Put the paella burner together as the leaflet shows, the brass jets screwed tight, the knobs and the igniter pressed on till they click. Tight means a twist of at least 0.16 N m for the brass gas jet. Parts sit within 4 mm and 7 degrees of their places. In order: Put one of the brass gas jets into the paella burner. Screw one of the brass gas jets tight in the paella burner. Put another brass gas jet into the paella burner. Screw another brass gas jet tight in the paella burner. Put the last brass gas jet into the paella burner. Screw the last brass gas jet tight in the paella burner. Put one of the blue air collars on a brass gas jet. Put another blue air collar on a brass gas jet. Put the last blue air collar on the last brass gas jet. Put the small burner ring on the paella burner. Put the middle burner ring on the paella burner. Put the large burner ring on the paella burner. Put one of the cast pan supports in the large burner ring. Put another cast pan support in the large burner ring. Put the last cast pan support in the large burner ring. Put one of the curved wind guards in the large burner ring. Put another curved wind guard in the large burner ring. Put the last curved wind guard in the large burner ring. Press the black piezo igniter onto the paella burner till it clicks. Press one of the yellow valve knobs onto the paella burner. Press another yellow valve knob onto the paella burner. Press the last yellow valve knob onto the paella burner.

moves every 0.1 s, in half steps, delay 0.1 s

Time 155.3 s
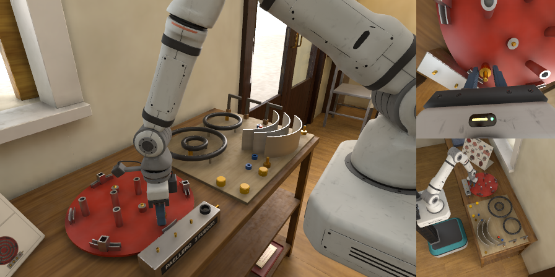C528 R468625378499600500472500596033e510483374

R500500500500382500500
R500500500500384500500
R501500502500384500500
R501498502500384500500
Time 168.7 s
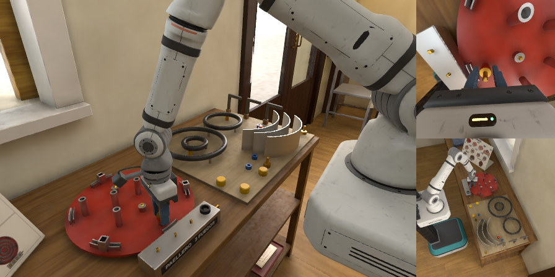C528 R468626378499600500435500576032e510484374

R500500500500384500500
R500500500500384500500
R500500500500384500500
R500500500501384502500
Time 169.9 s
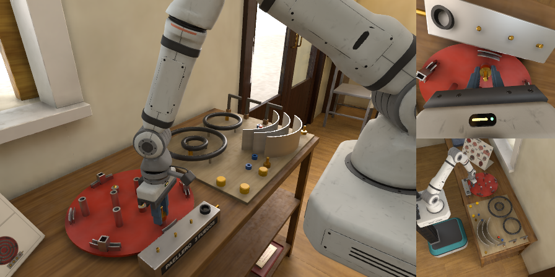C528 R468626378500600500467500406024e509484373

hold
R501500502500548500500
R501500502500594500500
R501500502500614500500
R500500500500616500500
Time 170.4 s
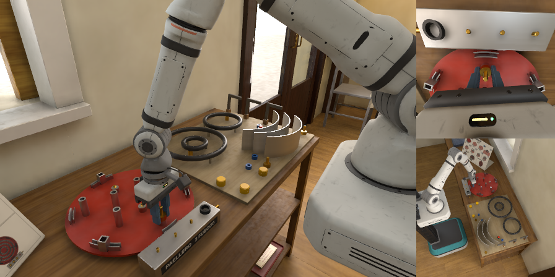C528 R468626378500600500439500421024e509484374

R500500500500616500500
R500500500500616500500
R500500500500616500500
R500500500500616500500
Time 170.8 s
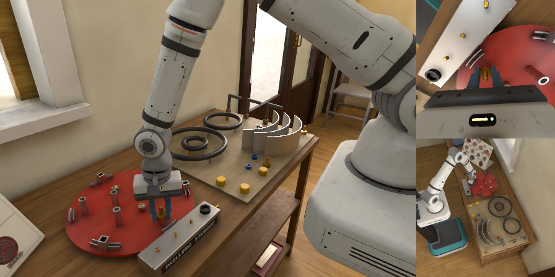C528 R468626378500600500400500492024e509484374

R500500500500616500500
R498500501500616500500
R498500501500618500500
R498500501500618500500
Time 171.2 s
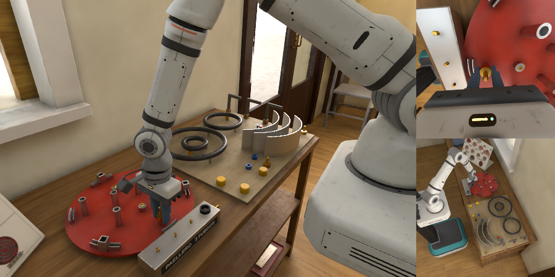C528 R468626378500600500427500568024e509484374

R498500501500616500500
R498500501500616500500
R498500501500616500500
R498500501500616500500
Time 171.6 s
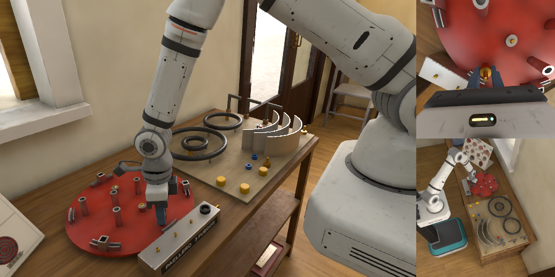C528 R469626378500600500501500600024e509484374

R496500502500616500500
R497500504500616500500
R497500504500616500500
R499500503500618500500
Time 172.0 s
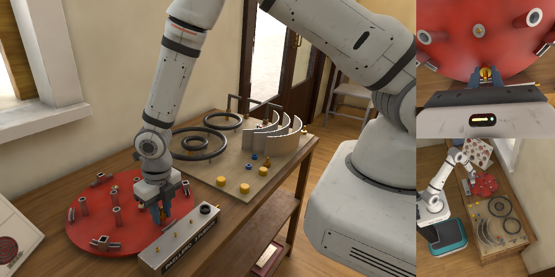C528 R468626378500600500575500567024e509484373

R499500503500618500500
R499500503500616500500
R499500503500616500500
R499500503500616500500
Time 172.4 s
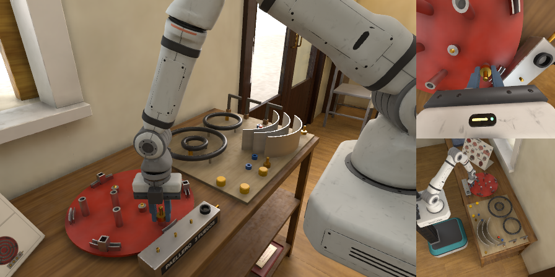C528 R468626378499600500599501489024e509484373

R500500504500616500500
R500500504500616500500
R501500502500616500500
R501500502500610500514
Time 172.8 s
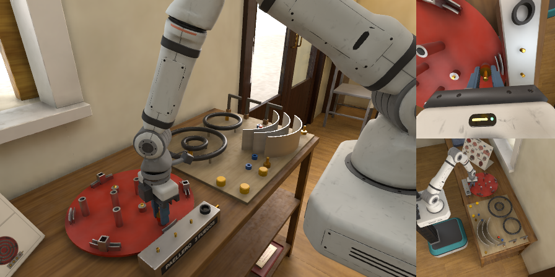C528 R468626378499600500559500419024e509484373

R501500502500570500508
R501500502500528500500
hold
R500500500500492500500
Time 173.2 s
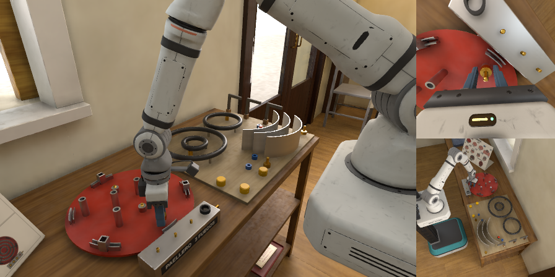C528 R468626378499600500511500401034e509484374

R500500500500454500500
R500500500500414500500
R500500500500392500500
R500500500500388500500
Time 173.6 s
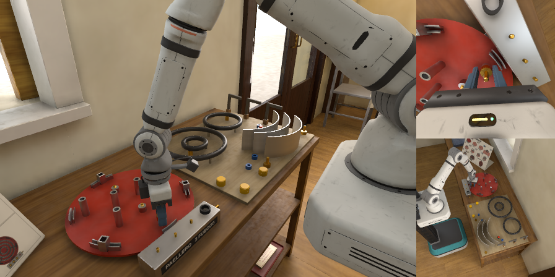C528 R468626378499600500540500408032e509484374

R500498500500388500500
R502498499500388500500
R502500499500388500500
R500500500500388500500
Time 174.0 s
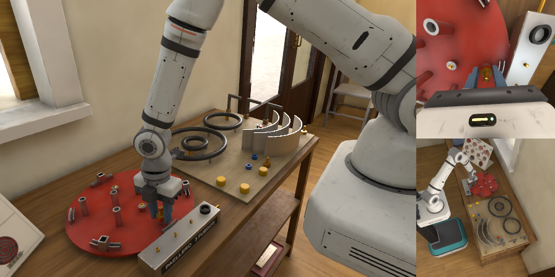C528 R468626378499600500594501465032e509484374

R500500500500388500500
R500500500500388500500
R500500500500386500500
R500500500500386500500
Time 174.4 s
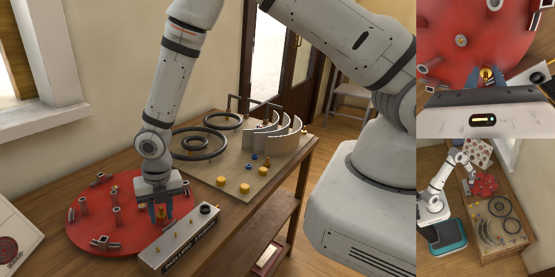C528 R468626378499600500590501543032e509484374

R500498500500388500500
R500498500500388500500
R500500500500388500500
R500500500500388500500
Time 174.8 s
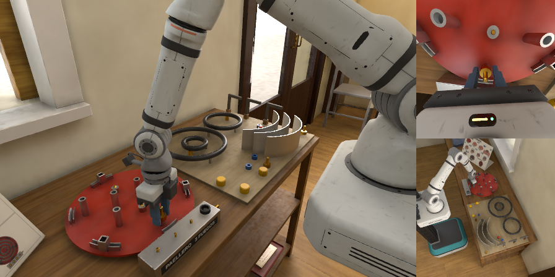C528 R468626378499600500531501595032e509484374

R500500500500388500500
R500498500500394500468
R501500502500432500500
R500500500500474500500
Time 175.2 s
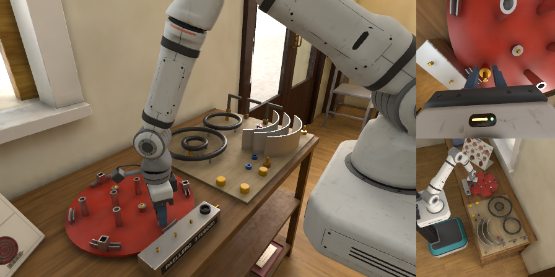C528 R468626378500600499454500589030e509484374

hold
R499500503501500502500
hold
hold
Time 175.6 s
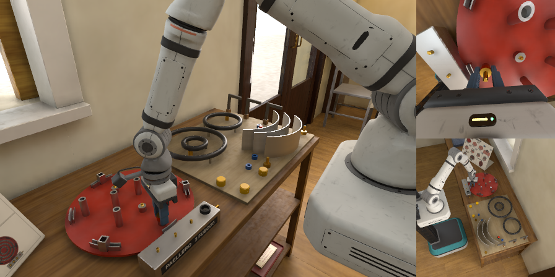C528 R468626378500600500444500583025e509484374

R499500503500544500500
R499500503500586500500
R499500503502608499500
R499500503502610499500
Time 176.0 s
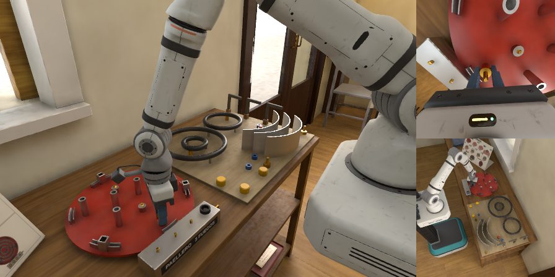C528 R468626378499600499469500595025e509484374

R499500503500610500500
R499500503500610500500
R499500503500610500500
R499500503500610500500
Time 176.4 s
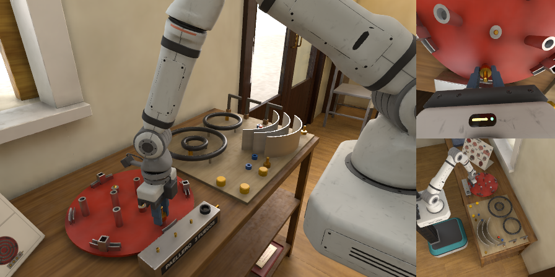C528 R468626378500600500544501590025e509484374

R499500503500610500500
R499500503500608500500
R499500503500608500500
R499500503500608500500
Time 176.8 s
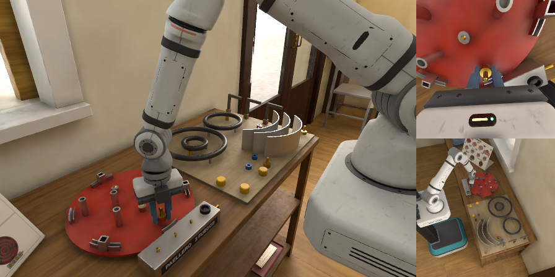C528 R468626378499600500594501535025e509484374

R498500501500596500500
R498500501500576500500
R498500501500544500500
R498500501500518500500
